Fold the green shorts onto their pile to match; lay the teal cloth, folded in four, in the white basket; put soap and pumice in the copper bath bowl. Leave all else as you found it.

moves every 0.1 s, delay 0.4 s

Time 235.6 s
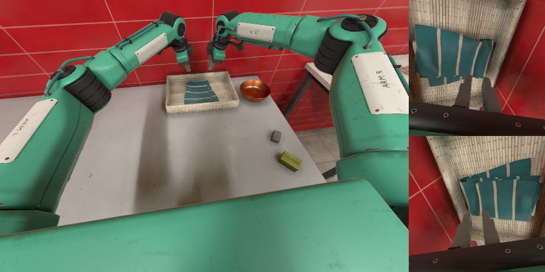C555 R508597424473591530511534407019e585537337 L482597420515592536488466593018e424556322 E491554

L481508483493500502500
L475513478490499502500e486504497
L475517476489499503500e487504497
R500499498 L479523475488499502500
L483528476488499501500
L487530479489500500500
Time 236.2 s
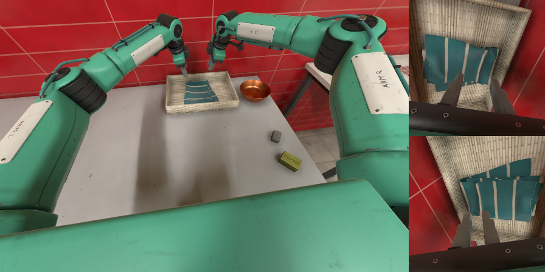C555 R508597424473591530511534407019e585537337 L477600416513595530488472595045e420557322 E491554

L491532482490500499500
L495530485491500498500
L497526489493500499500
L499516493
L500505496499500500500
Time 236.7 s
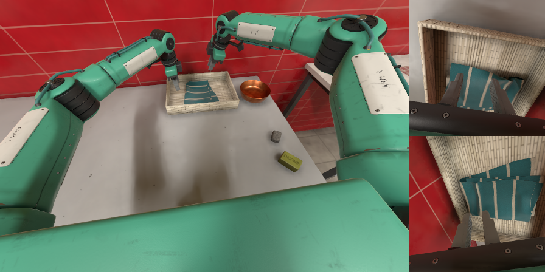C555 R508597424473591530511534407019e585537337 L468614404511599510488492599045e413563320 E491554

hold
hold
hold
hold
L500499500
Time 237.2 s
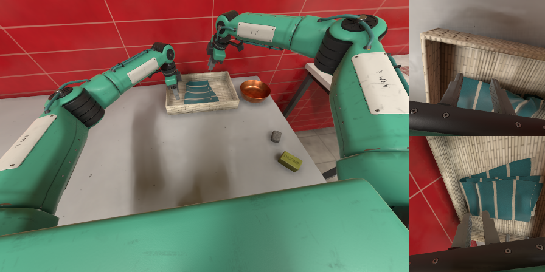C555 R508597424473591530511534407019e585537337 L467624401512599501487500599045e413569319 E491554

hold
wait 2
R500499495500496498482
R500500492501492496500
R500500490501490496500
R501501490501490496500
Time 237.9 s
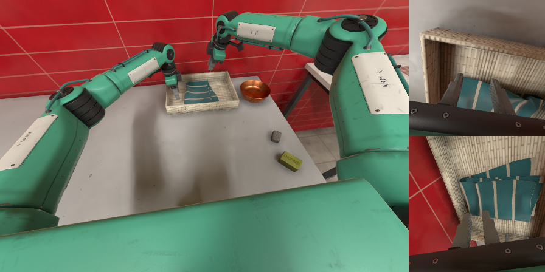C555 R508597424473591530511534407019e585537337 L467624401512599501487500599045e414569319 E491554

R501501490501490495500
R500502489501489494500 L500499499
R500503489501488494500
R500504488501487495500
R500505487501487494500
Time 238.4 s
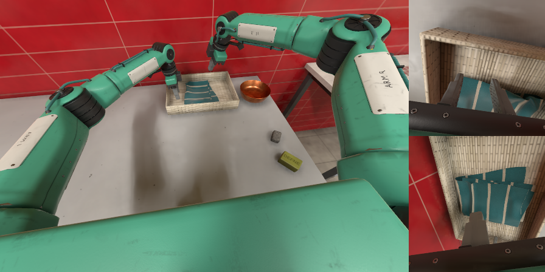C555 R509598420474593527527534410000e587537337 L467624401512599501487500599045e413569319 E491554

R500505487501486493500
R499506487501485493500
R500507487501485493500
R500508487501484493500
R500508487501483493500
